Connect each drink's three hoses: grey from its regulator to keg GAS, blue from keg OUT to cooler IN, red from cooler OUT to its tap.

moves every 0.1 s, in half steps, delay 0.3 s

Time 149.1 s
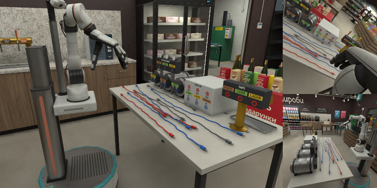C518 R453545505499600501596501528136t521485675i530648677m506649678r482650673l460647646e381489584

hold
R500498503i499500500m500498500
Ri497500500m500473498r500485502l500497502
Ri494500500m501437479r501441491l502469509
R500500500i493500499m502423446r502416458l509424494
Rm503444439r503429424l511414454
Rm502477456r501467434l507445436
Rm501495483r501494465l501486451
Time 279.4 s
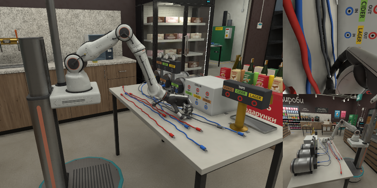C518 R574639535545564437581499558000t524553653i526585656m509562601r486557590l470556581e472502553

Rt505528484m500500496r500501496l500501497
R496498498
R496478498498498501500m500500496r499501496l500501497
R493452501498496501500
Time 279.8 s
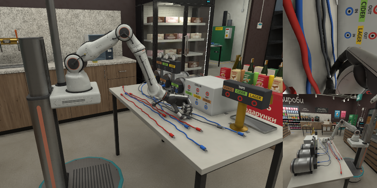C518 R574639536545564438581499558000t524553654i525585656m509562595r486558585l470557577e472502553

R480432520500490500500i506471482m500501497r499501497l500501497
R466426543500484500500t504524486i506474485m500501497r500501497l500501498
R450434561500482500500t504522487i505476486m500501497r500502498l500501498
R442446571500480500500t504525485i506474484m500501498
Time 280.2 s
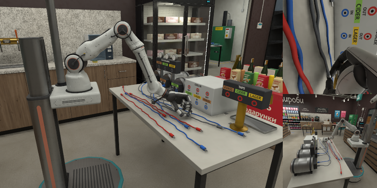C518 R572631537548564439579500561000t524553654i525585657m509562591r486559581l469559574e468495552

R439454576500480500500t504528483i506472482m500501500r499502499
R442454576500480500500
R440454575500478503500
R440452575500478503500
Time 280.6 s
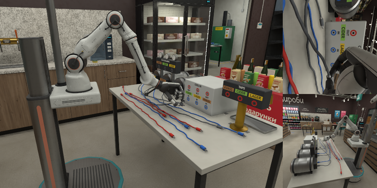C518 R561618552557563447569499572000t525553654i525585657m509564588r486560579l469560572e456482556

R439452576501478502500
R439452576501480502500
R440454575501480502500
R440454575500478500500
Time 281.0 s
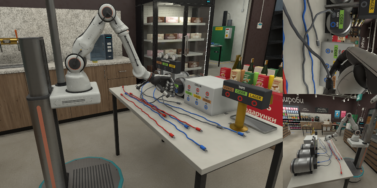C518 R550609567563563455558500581000t524553654i526585657m509564589r485561579l469560572e447474559

R442454574500478500500
R440454575501478502500
R443454578501478502500
R447454580501478502500
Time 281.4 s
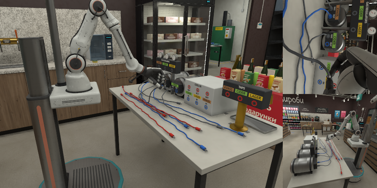C518 R536598586571562467543500590000t524553654i526585657m509564589r485561579l469560572e430465561

R454458584501478502500
R459462591503478500500
R466468595503476500500
R474470596501476502500
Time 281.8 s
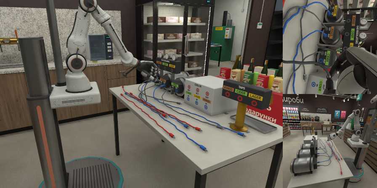C518 R525588604575562478527501596000t524553654i526585657m509564589r485561579l469560572e416460560

R483474599501476502500
R490478601501476502500
R495482605503476500500
R499484603503478500500
